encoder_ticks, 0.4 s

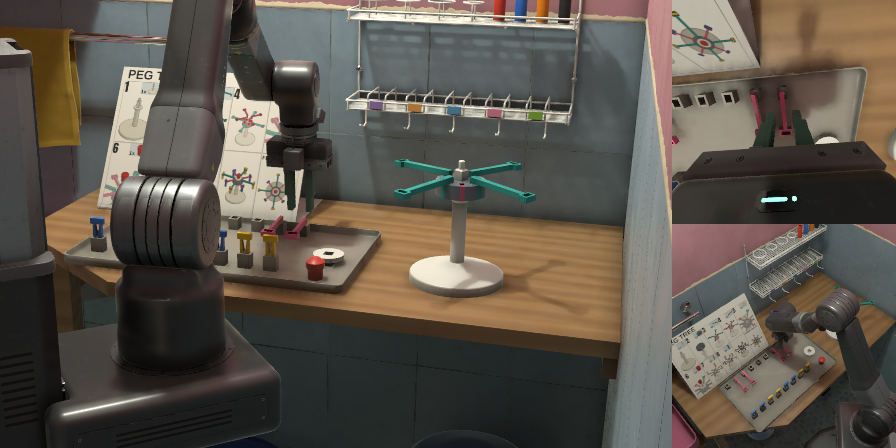R joints -54 42 84 -1 50 6, 426 384 74, 4 4 -100, 74 -67 0, 24. Torso joints 421. Base. Camera -300 -1208 609, 43 85 -31, 90 -45 1
1438,2531,3006,2040,2619,2121,24,421,0,0,2048

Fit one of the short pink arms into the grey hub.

1437,2547,3013,2041,2591,2121,24,421,0,0,2048
